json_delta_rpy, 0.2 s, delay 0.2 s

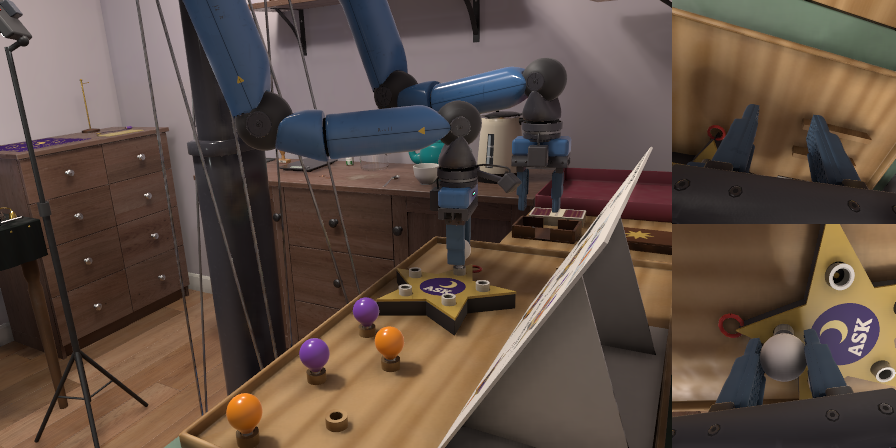R 432 -3 74, 0 0 -100, 22 -97 0, 39. L 516 165 129, 0 -1 -100, 99 15 0, 48. Base. Camera 822 -860 417, -58 76 -29, 81 59 -7

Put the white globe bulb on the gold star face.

{"right": {"rotation": {"roll": 0.0, "pitch": -0.1, "yaw": -25.7}, "grip": 0.38}}
